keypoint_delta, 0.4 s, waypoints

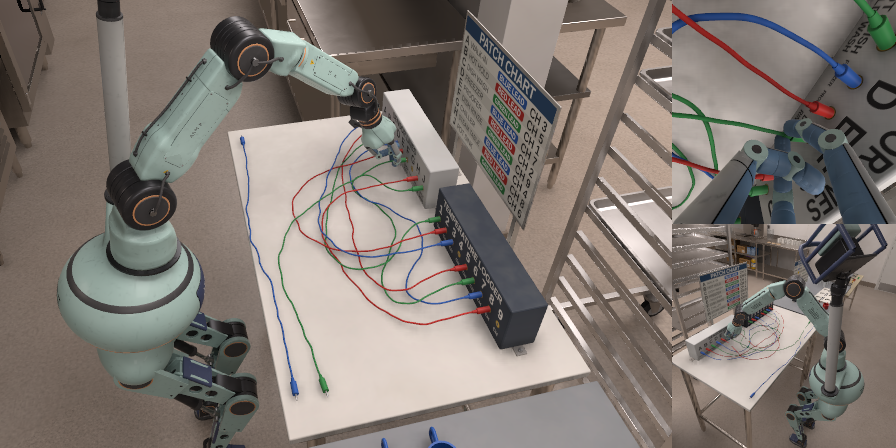R 156 982 1300, 41 91 10, 88 -42 22, 15, tips 0 28 101, 9 3 147, -8 3 147. Base. Camera 1037, 0 68 73, 100 0 0

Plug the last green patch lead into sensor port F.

R511496503504499501496502499t500500500i483500492m516498492 B500500500
